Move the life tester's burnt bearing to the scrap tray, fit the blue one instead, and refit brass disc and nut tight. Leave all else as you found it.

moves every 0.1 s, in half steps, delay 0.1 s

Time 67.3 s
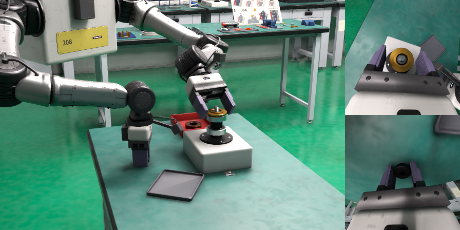C519 R475631528500600500495500400037e397568510 L526597531536557426410500457072e531579645

R502474502500498500500 L490444545500494500500e523474524
R508446500500494500500 L499440559502488502500
R525424501500490500500 L518450572502486502500
R544412504500486500500 L537464585502484502500
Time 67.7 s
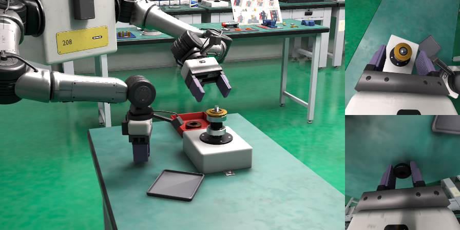C519 R476624528500600500498500400037e399564510 L525585542539558428412500452072e536574652

R560410507500482500500 L552482592504482501500
R569418507500482500500 L558494593504482501500
R573422508500482500500 L562504590502482502500e521492586
R577428508500482500500 L564508588500482502500e517490586
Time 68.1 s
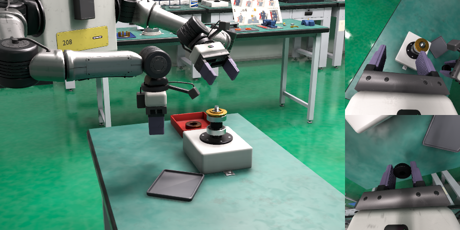C519 R490605530500600500511500401037e412555513 L536581562548559435419500441072e541572670

R583434508500484500500 L563514586502482502500e510494586
R587438510500484500500 L561516586502482502500e506492582
R589446509500482500500 L555516583502484500500
R589458509500482498500 L547516576500486500500
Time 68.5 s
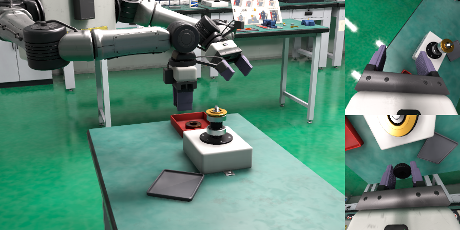C519 R508590532500600500524501403037e430547523 L550584581555560443428500430072e543570688

R581480509500486498500 L536514558500488500500
R564502506498490500500 L522508539500492500500
R539520503498492500500 L509504517500496500500
R518528501500494498500
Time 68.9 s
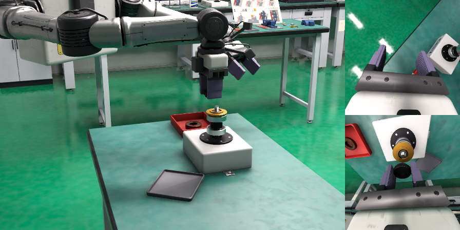C519 R524587534499600500534501406037e443545535 L556586593559560447433500425072e542570697

R504522497500496498500
hold
L500500500
R502500500
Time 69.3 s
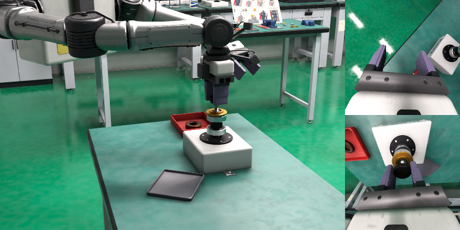C519 R525591534500600500536500407037e443546536 L556586592560560447434500425072e542570697

hold
hold
R498508500
R498516500
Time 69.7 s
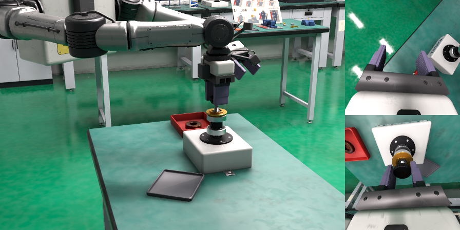C519 R526591534500600500536500407037e443547536 L556587592560560447434500425072e542570697

R500518500
R500516500500508502500
R500508500500544502500
R500502500500582500500
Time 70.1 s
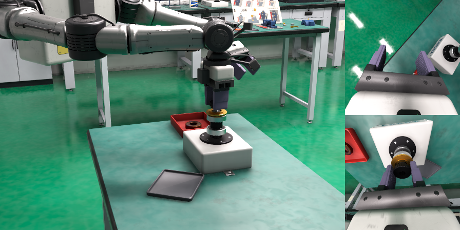C519 R525594534500600500530500405037e444548536 L556586592560560447434500425072e542570697

R500502500500602500500
R500502500500604500500
R500502500500606500500
R500502500500604500500
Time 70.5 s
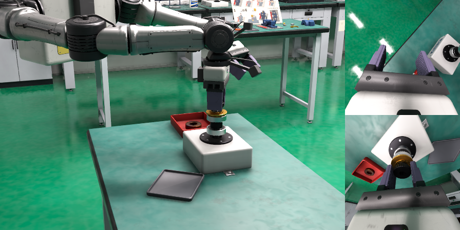C519 R525594534500600500457500410037e444549536 L556587592560560447434500425072e542570697

R500502498500604500500
R500502498500606500500
R500502498500606500500
R500502498500606500500
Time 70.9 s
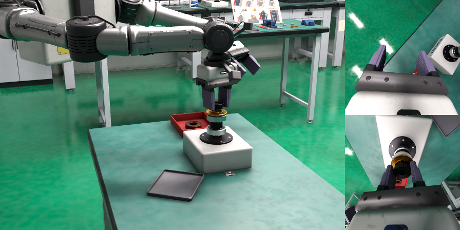C519 R526595534500600500405500468037e444549536 L556586593560560447434500425072e542570697

R500502498500604500500
R498502498500604500500
R497502496500606500500
R498502498500606500500
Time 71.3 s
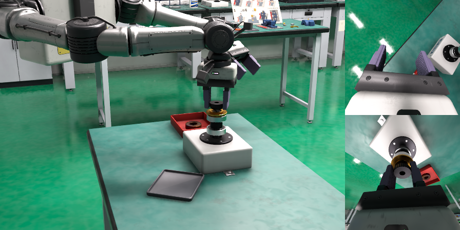C519 R526595534500600500410500544037e444550536 L557586593560560447434500425072e542570697

R498502498500606500500
R496502499500598500500
R496500499500560500500
R496500499500522502500
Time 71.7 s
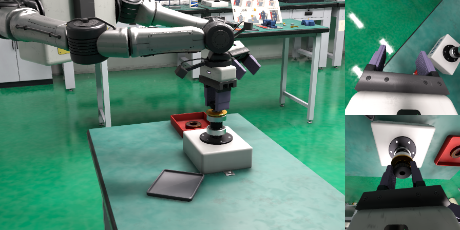C519 R526595534500600500463500593037e444550536 L557586592560560447434500425072e542570697

hold
hold
R498500500500500500500
hold
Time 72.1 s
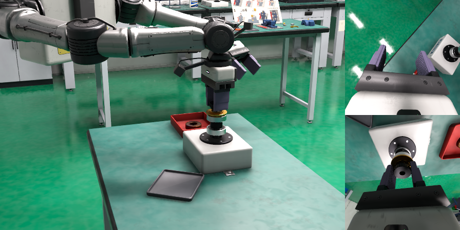C519 R526595534500600500468500595037e444550536 L557586592560560447434500425072e542570697

hold
hold
R500500500500500500500
hold
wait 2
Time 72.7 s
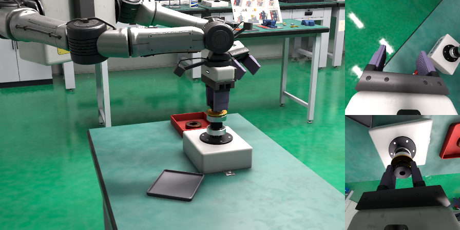C519 R526595534500600500468500595037e444550537 L556586592560560447434500425072e542570697

R498500500500500500510
hold
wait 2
R500500500
hold
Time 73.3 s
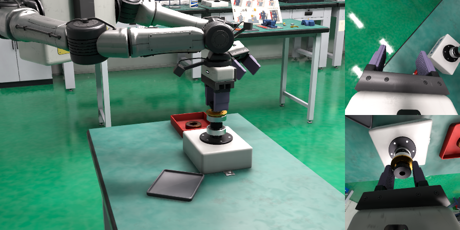C519 R526595534500600500468500595047e444550536 L556587592560560447434500425072e542570697

R502500500500498500500
R498500500500468500500
R496500501500426500500
R498500498500400500500
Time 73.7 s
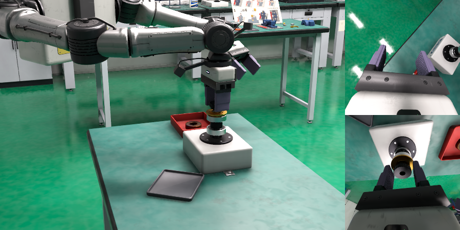C519 R526595534500600500452500588047e444550536 L556586592560560447434500425072e542570697

R500500498500392500500
R500500500500390500500
R500500500500392500500
R500500500500392500500
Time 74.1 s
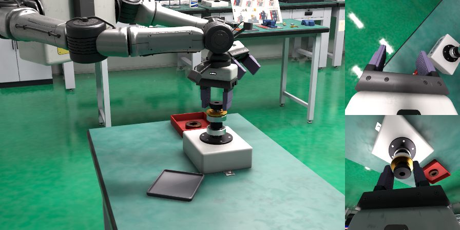C519 R525595534500600501403500526047e444549536 L556586592560560447434500425072e542570697

R500500500500392500500
R500500500500390498500
R500500500500392498500
R500498500500392500500
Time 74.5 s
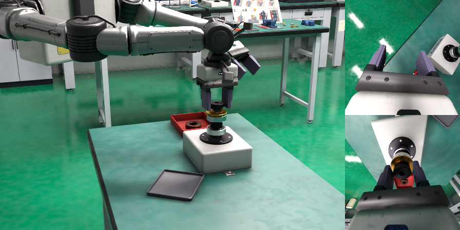C519 R525595534500600500415500447047e444549536 L556586592560560447434500425072e542570697

R500498500500392500500
R500500500500392500500
R500500500500392500500
R500500500500392500500
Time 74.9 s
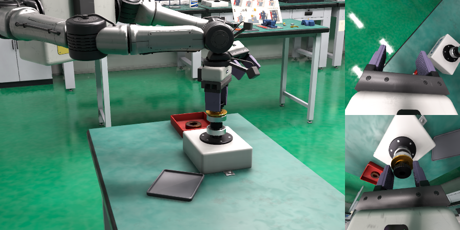C519 R525595534500600500481500402047e444548536 L556586592560560447434500425072e542570697

R500500500500392500500
R500500500500392500500
R500500500500392500500
R500500500500392500500
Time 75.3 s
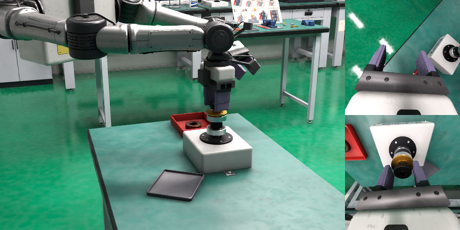C519 R525595534500600500558500419047e444547536 L556586592560560447434500425072e542570697

R500500500500392500500
R500500500500390500500
R500500500502390500500
R500500498502392500500
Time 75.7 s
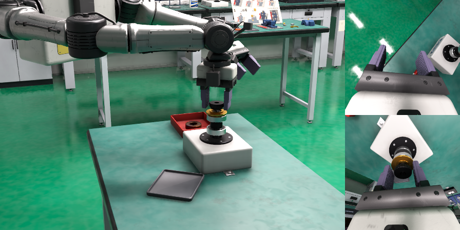C519 R525595534500600500599500488047e444547536 L556586592560560447434500425072e542570697

R500500498500392500500
R500498500498392500500
R500498502500392500500
R500500500500392500500
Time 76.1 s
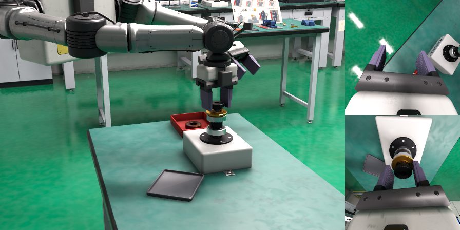C519 R525594534500600500577500564047e444547536 L556586592560560447434500425072e542570697

R500500500500392500500
R500500500500420500500
R500500500500464500500
hold
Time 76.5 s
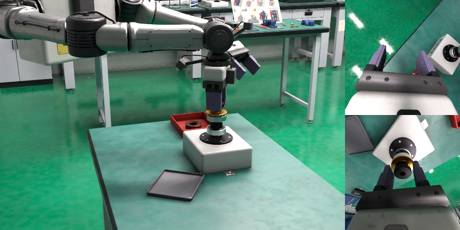C519 R525594534500600500522500598047e444546536 L556586592560560447434500425072e542570697

hold
R500500500500500500483
hold
hold
hold
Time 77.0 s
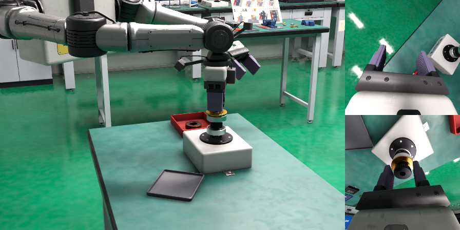C519 R525595534500600500520500598043e444546536 L556586592560560447434500425072e542570697

hold
hold
R500500500500512500500
R500500500500550500500
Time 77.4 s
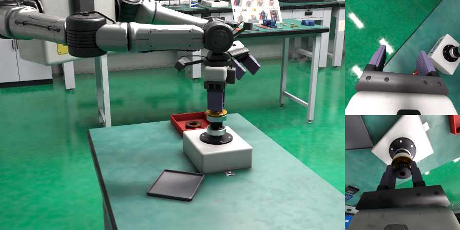C519 R525595534500600500524500597037e444546536 L556586592560560447434500425072e542570697

R500500500500588500490
R500500500500606500500
R500500498500608500500
R500500498500608500500
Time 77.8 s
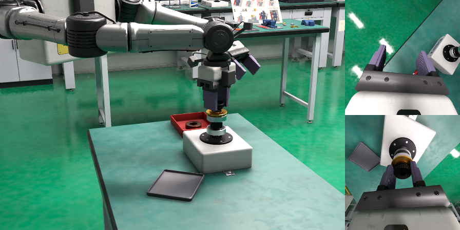C519 R525595534500600500582500557037e444547536 L556586593560560447434500425072e542570697

R500500498500608500500
R500500498500608500500
R500500498500608500500
R498500498500610500500
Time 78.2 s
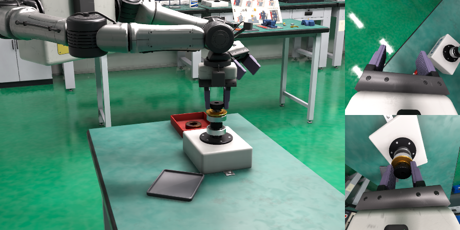C519 R526595534500600500598500479037e444547536 L556586593560560447434500425072e542570697

R498500498500610500500
R498500498500608500500
R498500498500608500500
R496500499500608500500
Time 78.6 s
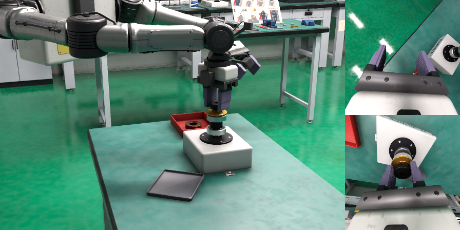C519 R526595534500600500551500414037e444547536 L557586593560560447434500425072e542570697

R496500499500608500500
R496500499500608502500e498508500
R496500499500610502500
R496500501500608502500
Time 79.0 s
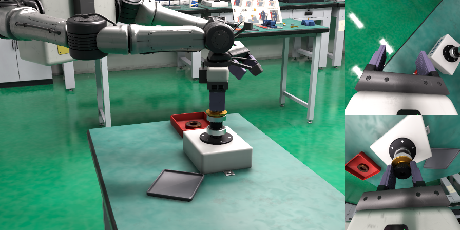C519 R526595534500600500471500404037e444548536 L557586593560560447434500425072e542570697

R496500501500608502500
R496500501500608500500
R496500501500608500500
R496500503500608502500
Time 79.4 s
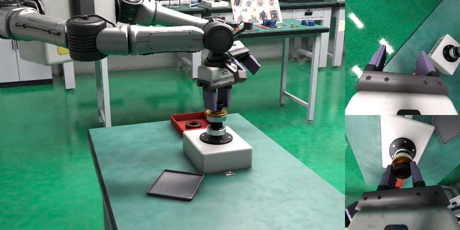C519 R526595533500600500411500455037e444549536 L557586592560560447434500425072e542570697

R496500503502610502500
R498500502502608500500
R498500502500608500500
R498500502500608500500
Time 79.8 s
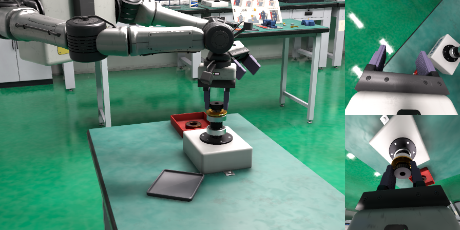C519 R526595533500600500406500535037e444549536 L556586592560560447434500425072e542570697

R498500502500608500500
R498500502500608500500
R500500502500600500500
R500500502500560500500
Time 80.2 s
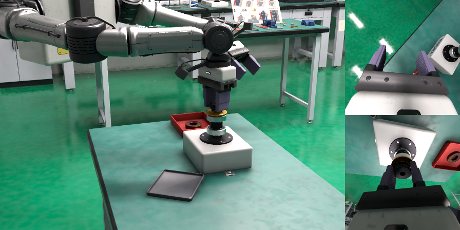C519 R525595534500600500459500591037e444550536 L556586592560560447434500425072e542570697

hold
hold
R500500500500500500510
hold
hold
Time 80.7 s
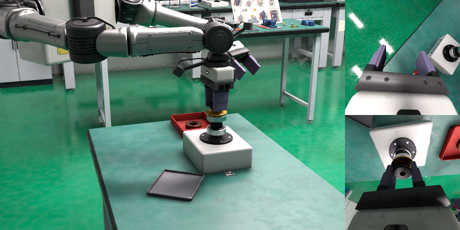C519 R525595534500600500467500594037e444550536 L556587592560560447434500425072e542570697

hold
hold
R500500500500472500500
R500500500500428500500
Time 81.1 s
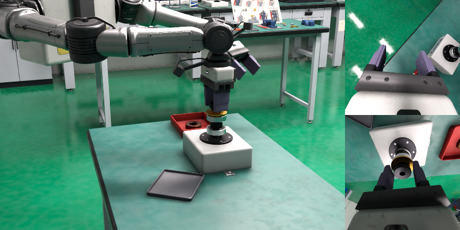C519 R525595534500600500459500591047e444550536 L556587592560560447434500425072e542570697

R500498500500400500500
R500498500500392500500
R500500500500392500500
R500500500500392500500
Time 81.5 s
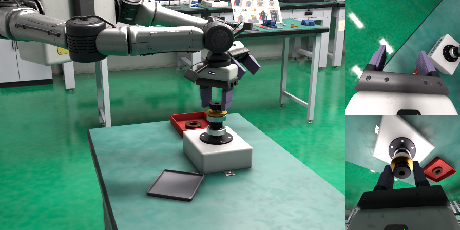C519 R525595534500600500407500536047e444549536 L556586592560560447434500425072e542570697

R500500500500392500500
R500500500500392500500
R500500500500392500500
R500500500500392500500
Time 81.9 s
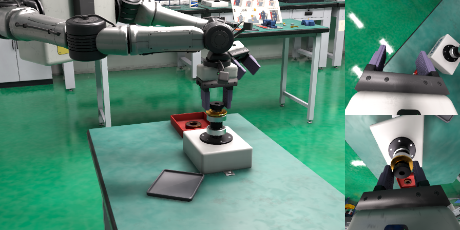C519 R525595534500600500410500456047e444548536 L556586592560560447434500425072e542570697

R500500500500392500500
R500500500500392500500
R500500500500390500500
R500500500500392500500
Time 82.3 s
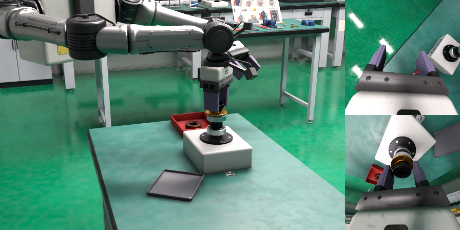C519 R525595534500600500471500404047e444548536 L556586592560560447434500425072e542570697

R500500500500392500500
R500500500500392500500
R500500500500392500500
R500500500500392500500
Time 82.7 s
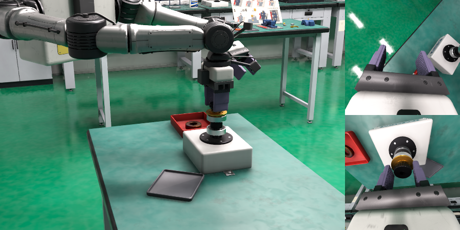C519 R525595534500600500550500413047e444547536 L556586592560560447434500425072e542570697

R500500500500392500500
R500500498500392500500
R500500498500390500500
R500500500500392500500
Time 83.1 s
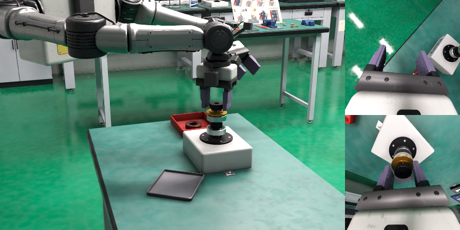C519 R525595534500600500597500478047e443547536 L556586592560560447434500425072e542570697

R500500500500392500500
R500500500500392500500
R500500500500392500500
R500500500500392500500
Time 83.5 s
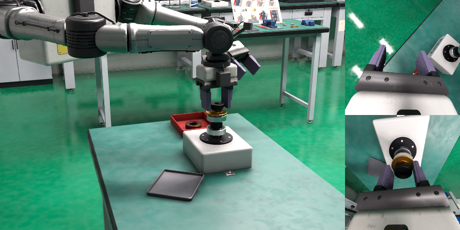C519 R525595534500600500583500555047e443547536 L556586592560560447434500425072e542570697

R500500500500390500500
R500500500500392500500
R502500500500420500500
R502500500500464500500
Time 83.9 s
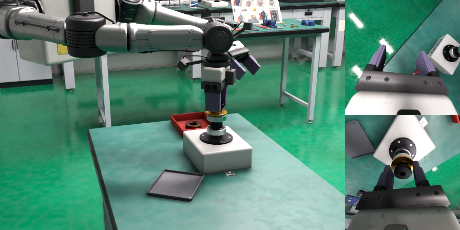C519 R525595534500600500524500597047e444546536 L556587592560560447434500425072e542570697

hold
hold
R498500500500500500483
hold
R500500500
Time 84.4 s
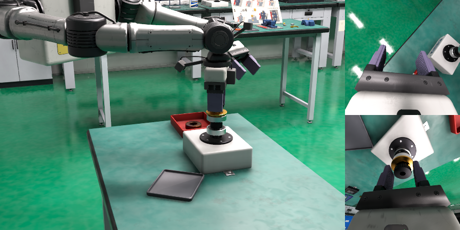C519 R525595534500600500520500598047e443546536 L556586592560560447434500425072e542570697

hold
hold
hold
hold
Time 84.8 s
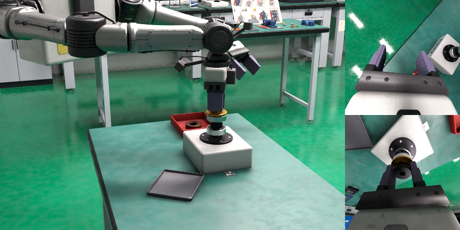C519 R525595534500600500520500598037e444546536 L556586592560560447434500425072e542570697

hold
R500500500500510500500
R500500500500550500490
R500500500500590502500
R500500500500606502500
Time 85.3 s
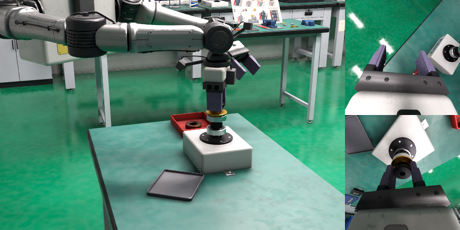C519 R525595534500600500545500590037e444546536 L556587592560560447434500425072e542570697

R500500498500608500500
R500500498500608500500
R500500498498608500500
R500500498498608500500
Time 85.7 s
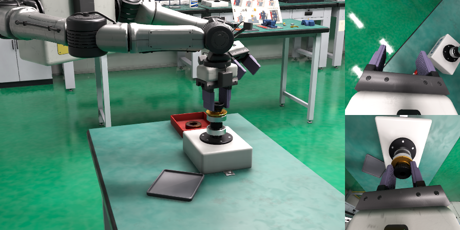C519 R526595534500600500596500529037e444547536 L556586593560560447434500425072e542570697

R498500498500610500500
R498500498500608500500
R498500498500608502500
R498500498500610502500e498508502
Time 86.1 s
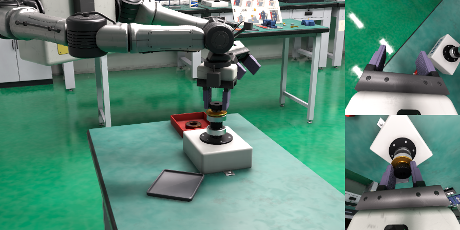C519 R526595534500600500587500450037e444547536 L557586593560560447434500425072e542570697

R498500498500610500500
R498500498500608502500
R496500499500608502500
R496500499500608500500
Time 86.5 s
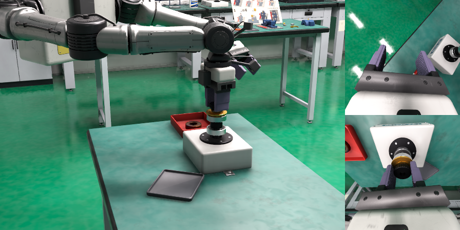C519 R526595534500600500522500402037e444548536 L556586593560560447434500425072e542570697

R496500499500608502500
R496500501500608502500
R496500501500608500500
R496500501500610500500
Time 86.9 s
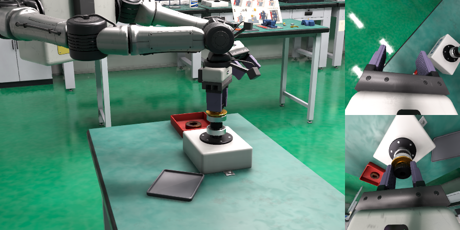C519 R526595534500600500444500417037e444548536 L557586592560560447434500425072e542570697

R496500501500608502500
R496500501500608502500
R496500501500610500500
R498500502500610500500
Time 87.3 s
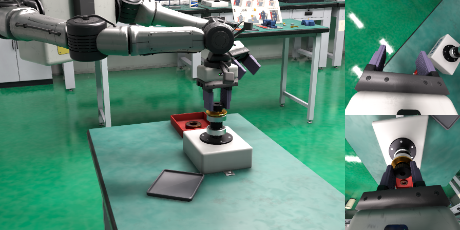C519 R526595533500600500401500485037e444549536 L557586592560560447434500425072e542570697

R498500502500608500500
R498500502500608500500
R498500502500608500500
R498500502500608500500
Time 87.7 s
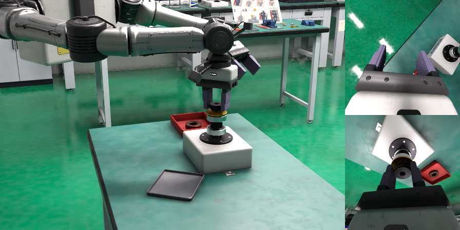C519 R525595533500600500421500562037e444549536 L556586592560560447434500425072e542570697

R500500500500598500500
R500498500500560500500
hold
hold
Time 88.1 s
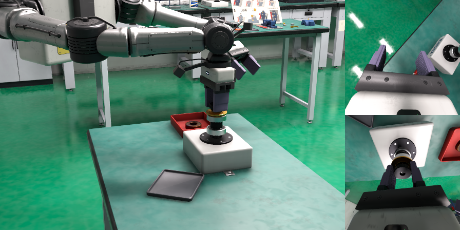C519 R525595534499600500467500595037e444550536 L556587593560560447434500425072e542570697

hold
hold
R500498500
hold
R500496500
hold
hold
R500496500500500500510
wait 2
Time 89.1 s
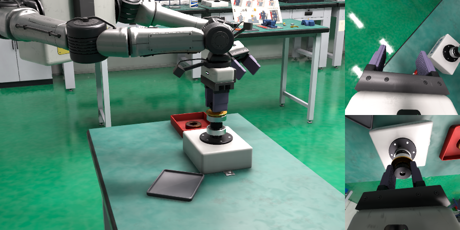C519 R525595534500600500467500595041e444549536 L556586593560560447434500425072e542570697

hold
R500502500500490500500
R500502500500450500500
R500502500500412500500
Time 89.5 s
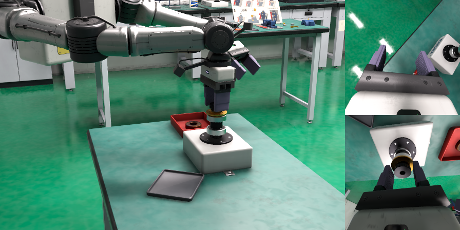C519 R525595534500600500452500588047e444549536 L556587592560560447434500425072e542570697

R500500500500394500500
R500500500500392500500
R500500498500392500500
R500500498500392500500
